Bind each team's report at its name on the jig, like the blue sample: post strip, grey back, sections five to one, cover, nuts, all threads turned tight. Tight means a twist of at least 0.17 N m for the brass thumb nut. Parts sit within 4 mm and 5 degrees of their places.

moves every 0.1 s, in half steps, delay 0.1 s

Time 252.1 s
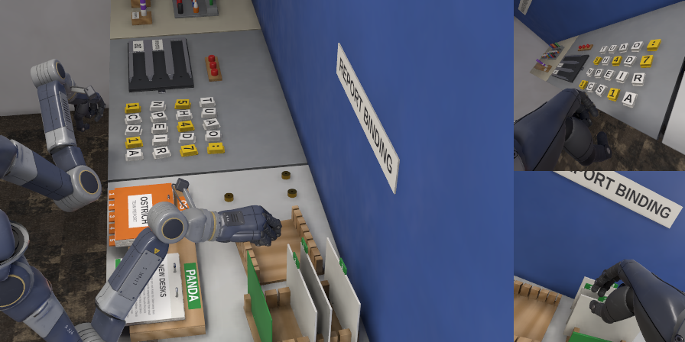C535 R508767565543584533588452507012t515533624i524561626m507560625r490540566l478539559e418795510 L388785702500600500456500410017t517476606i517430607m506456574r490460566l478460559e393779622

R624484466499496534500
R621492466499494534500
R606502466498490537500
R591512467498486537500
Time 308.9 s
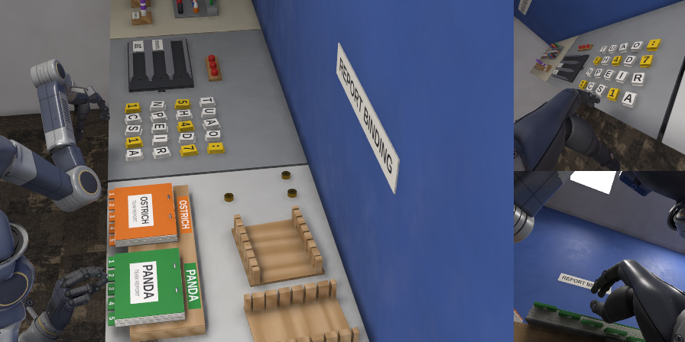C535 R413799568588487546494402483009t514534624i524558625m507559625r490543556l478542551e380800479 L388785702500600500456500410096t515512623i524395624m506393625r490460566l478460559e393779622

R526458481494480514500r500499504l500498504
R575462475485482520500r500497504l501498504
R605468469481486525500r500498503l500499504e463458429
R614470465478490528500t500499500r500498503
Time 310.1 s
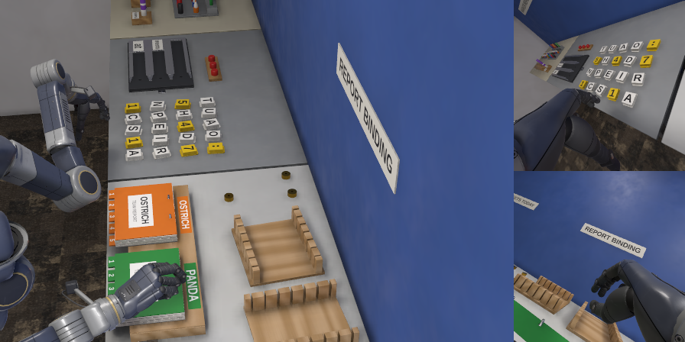C535 R460782545565555552550417525012t515533624i524560625m507560625r490540566l479539560e353785465 L388785702500600500456500410096t515512623i524395624m506393625r490460566l478460559e393779622

R543470450479502526500
R540472445478502528500
R537470440479504530500
R531466440479504530500
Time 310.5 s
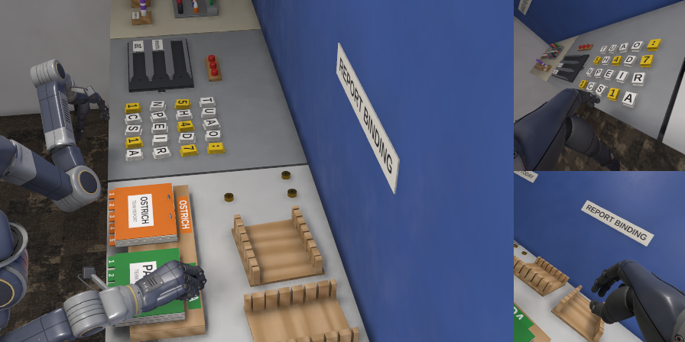C535 R469775534554574541565433536012t515533624i524560625m507560625r490540566l479539560e362796488 L387785702500600500456500410096t515512623i524395624m506393625r490460566l478460559e392779622

R526464443477504531500
R522462445477504531500
R516464450480504528500
R508470461486502522500
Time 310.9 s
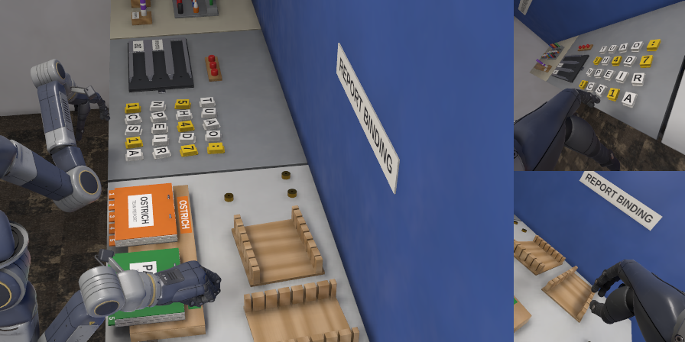C535 R475768521536589526579456542012t515533624i524560625m507560625r490540566l479539560e401801496 L388785702500600500456500410096t515512623i524395624m506393625r490460566l478460559e393779622

R501476470488502517500e592470493
R499478476491502513500e571470472
R502478477491502513500e562468441
R505476478492502511500e553462399
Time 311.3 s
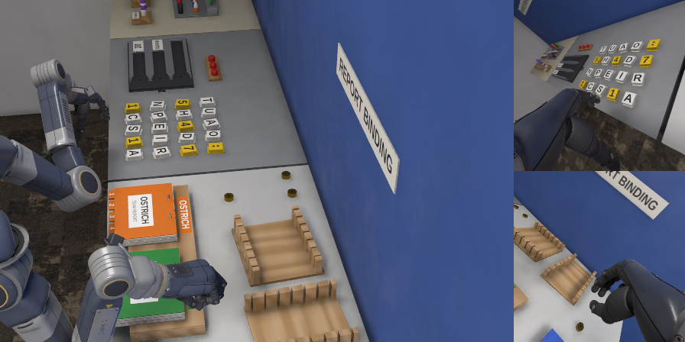C535 R476763514524596517585471543012t515533624i524560625m507560625r490540566l479539560e423795493 L388785702500600500456500410096t515512623i524395624m506393625r490460566l478460559e392779622

R504474471489502514500e546442357
R500470460486504522500e546406333
R498464454485506525500e538384346
R496464460487508524500e524384379
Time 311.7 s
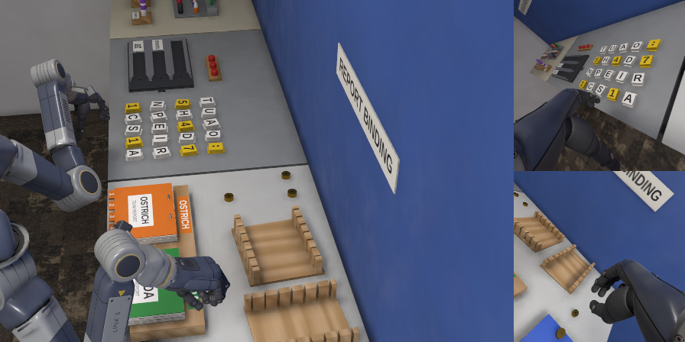C535 R477757507513599508589485543012t515533624i524560625m507560625r490540566l479539560e435781465 L388785702500600500456500410096t515512623i524395624m506393625r490460566l478460559e392779622

R495470471489506519500e514410424
Re505456469
hold
R498498501
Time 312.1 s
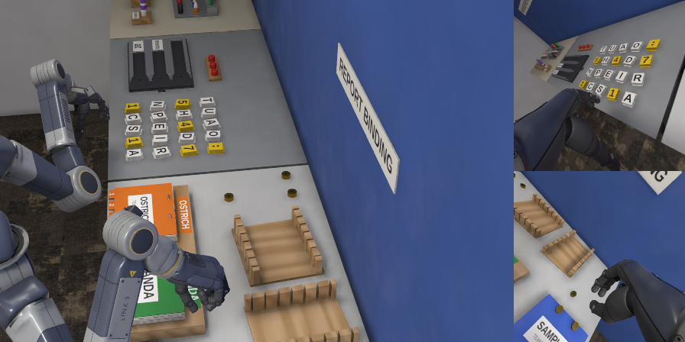C535 R476752501500600499592501540012t515533624i524560625m507560625r490540566l479539560e438762447 L388785701500600500456500410096t515512623i524395624m506393625r490460566l478460559e393779622

hold
hold
hold
R496498502
hold
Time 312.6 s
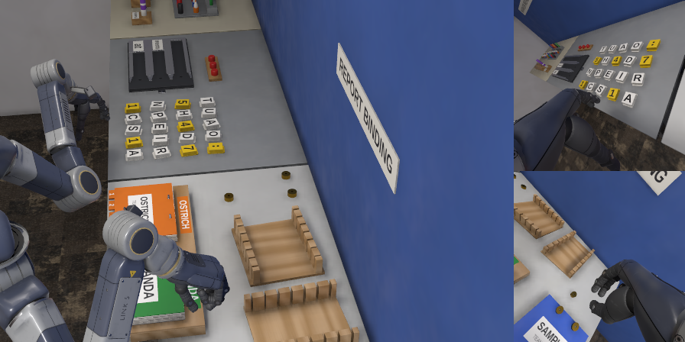C535 R476751501500600500592500540012t515533624i524560625m507560625r490540566l479539560e438762447 L388785701500600500456500410096t515512623i524395624m506393625r490460566l478460559e392779622

hold
hold
B502500502
B510502509
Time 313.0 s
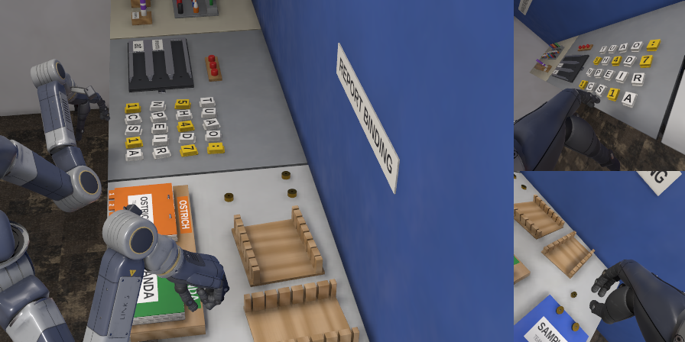C535 R476751501500600500591500540012t515533624i524560625m507560625r490540566l479539560e438762447 L388785702500600500456500410096t515512623i524395624m506393625r490460566l478460559e392779622

B522504519
B534506529
B543507536
B549509541
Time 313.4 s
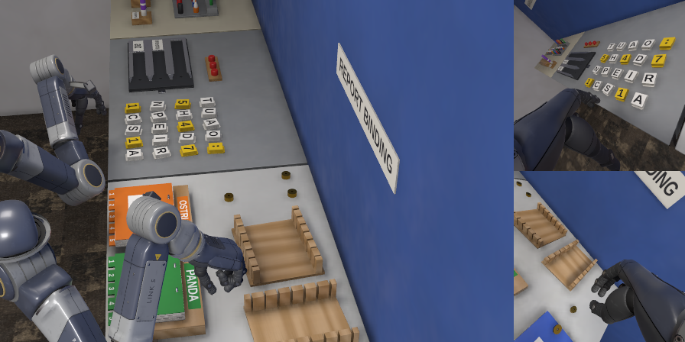C535 R486751515500600500589500546012t515533624i524560625m507560625r490540566l479539560e450762457 L385784709500600500462500408096t515512623i524395624m506393625r490460566l478460559e395779629

B551509543
B549509543
R491496495500500500500 B545508539
B538507533
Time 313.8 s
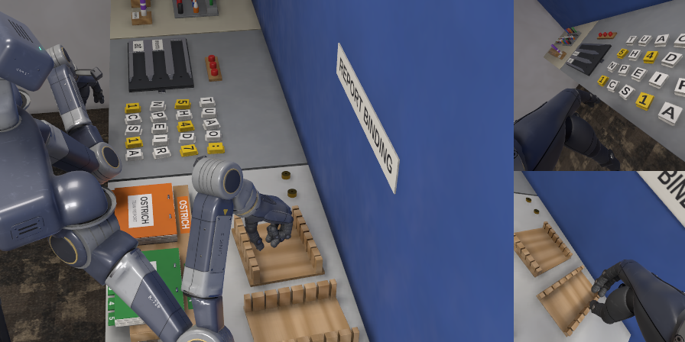C535 R507752547500600499582501558012t515533624i524560625m507560625r490540566l479539560e477762483 L381785726500600500474500403096t515512623i524395624m506393625r490460566l478460559e401779646

B529505525
B517503516
hold
hold
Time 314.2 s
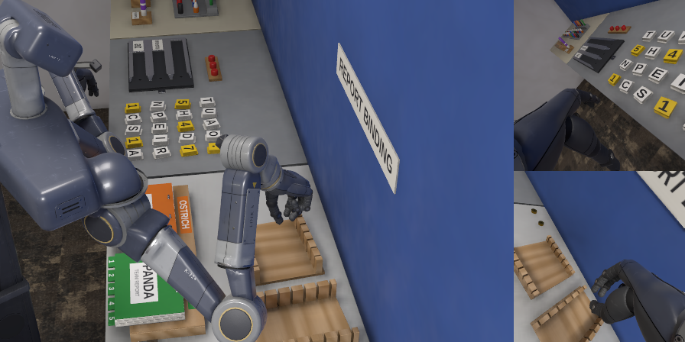C535 R515752563499600499578501563012t515533624i524560625m507560625r490540566l479539560e492762500 L377785734500600499481499402096t515512623i524395624m506393625r490460566l478460559e402779658

hold
hold
hold
hold
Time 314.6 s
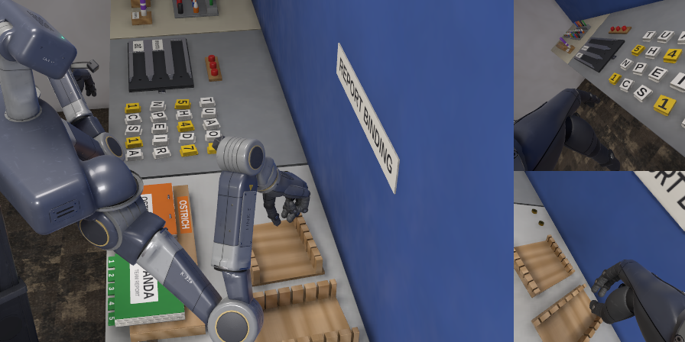C535 R514751561500600500578500563012t515533624i524560625m507560625r490540566l479539560e491762500 L377785732500600500481500402096t515512623i524395624m506393625r490460566l478460559e402779657

hold
hold
hold
hold
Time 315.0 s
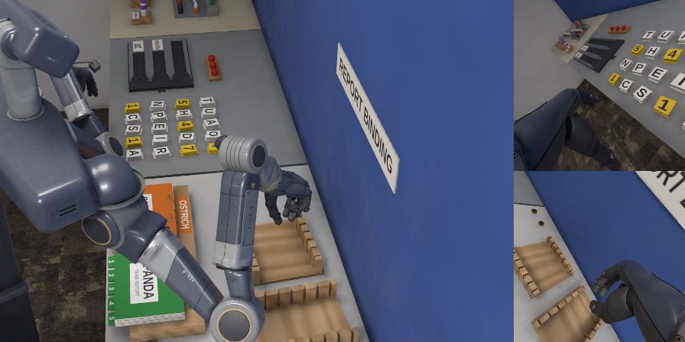C535 R514751562500600500578501563012t515533624i524560625m507560625r490540566l479539560e492762500 L377785733500600500481500402096t515512623i524395624m506393625r490460566l478460559e402779658

L524502495500504500500t500491502i500509501m500506500
L552506493497506499500t500485502i500515501m500512500
L581508483497510499500t500486501i500514501
L601508475497512499500i500511500m500511500
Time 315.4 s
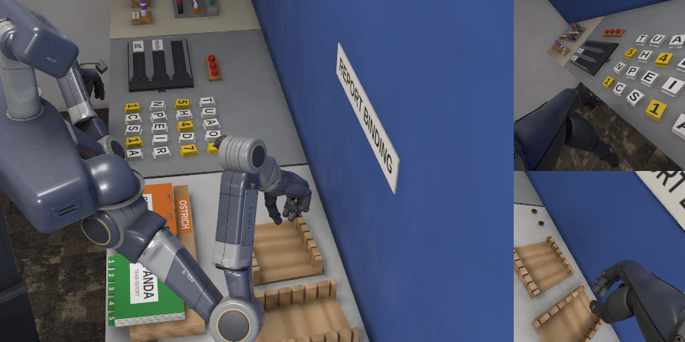C535 R514751562500600500578501563012t515533624i524560625m507560625r490540566l479539560e492762500 L385786732501600499478499403084t514503625i524406626m506402625r490460566l478460559e404780655

L611508468497514499500i500511500m500512500
L613506463496514497500i500511500m500512500
L614504460496512497500t500499498i500511500m500512500
L613502458499512498500t500492500i500511500m500512500e528502453
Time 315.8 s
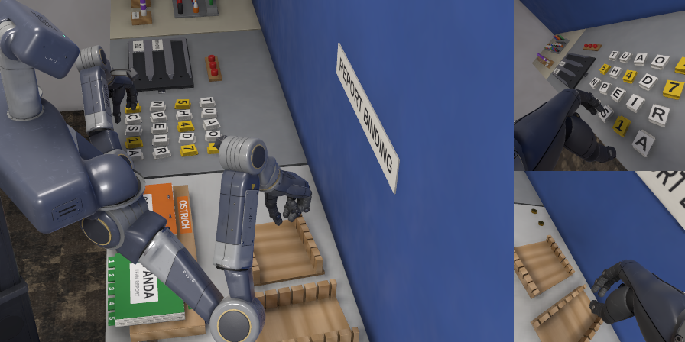C535 R514751562500600500578501563012t515533624i524560625m507560625r490540566l479539560e492762500 L409788724501600496468497405064t515496625i524419626m506415626r490460566l478460559e409783645

L612500456499512498500t500489500i500505500m500511500
L611498455496512497500t500489500i500504500m500505500
L611498455496512497500t500490500m500504500
L611498453499512498500t500500499i500503500
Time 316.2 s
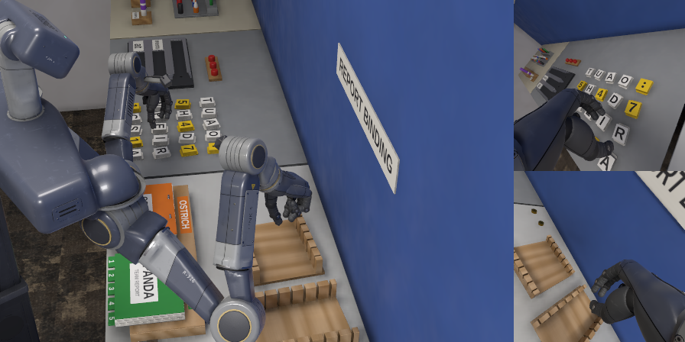C535 R514751562500600500578501563012t515533624i524560625m507560625r490540566l479539560e492762500 L435788715502600495459496409043t515485625i524427626m506427626r490460566l478460559e414783636

L611498453499512498500t500496499i499504499m500505499r500500499l501500499
L611496455499512498500t500496500i500501500m500501500r500500501l501501501
L611496455499510498500t500494500i500501500m500502500r500500499l501500500
L611498455499510498500t500498500i500498500m500498500r500500501l500500501e529476477
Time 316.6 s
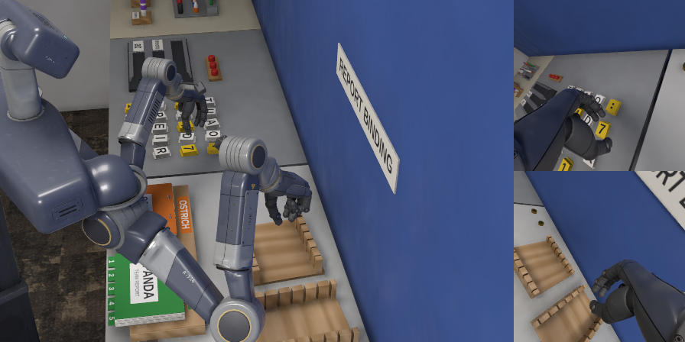C535 R514751562500600500578501563012t515533624i524560625m507560625r490540566l479539560e492762500 L460787705502600494451495413035t515480624i524430625m506430625r490460566l479461559e419781630

L613498458501510497500t500498500e531472481
L612500461502510499500e530470488
L613504463502510499500t500499500e530466494
L613508467501510497500
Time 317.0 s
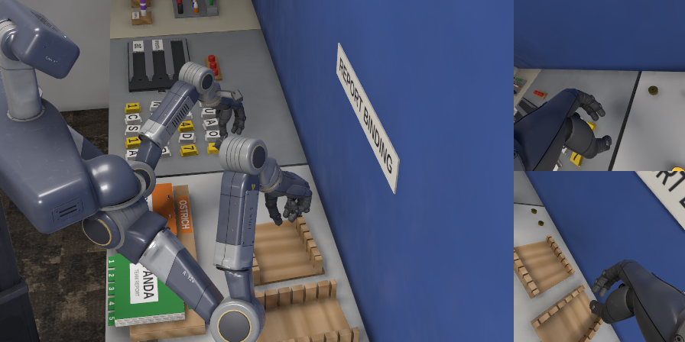C535 R514751562500600500578501563012t515533624i524560625m507560625r490540566l479539560e492762500 L485788695501600494445496417034t515478624i523429625m506428625r490460566l479461560e425775626

L614516473504508498500
L610528480504506500500
L596550487506504499500
L576568496506502499500
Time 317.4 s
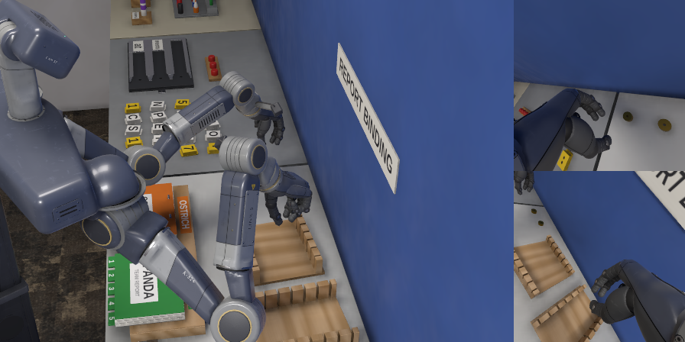C535 R514751562500600500578501563012t515533624i524560625m507560625r490540566l479539560e492762500 L511793689500600496440497420034t515478624i523429625m506428625r490460566l479461560e432765627

L545570500506500499500
L517558503504498500500
L501534502
L496508502501498497500
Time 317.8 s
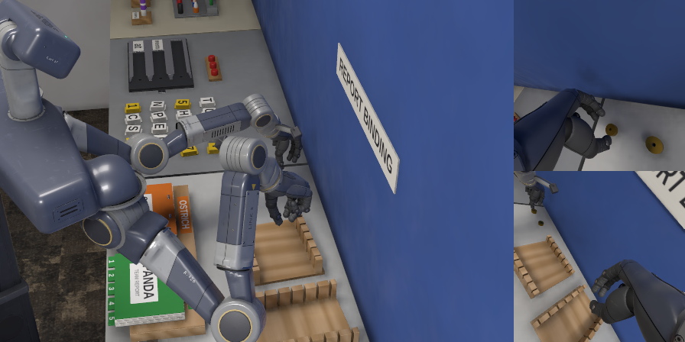C535 R514751562500600500578501563012t515533624i524560625m507560625r490540566l479539560e492762500 L520807689499600500440499420034t515478624i523429625m506428625r490460566l479461560e434760632

L494500501
hold
hold
hold
hold
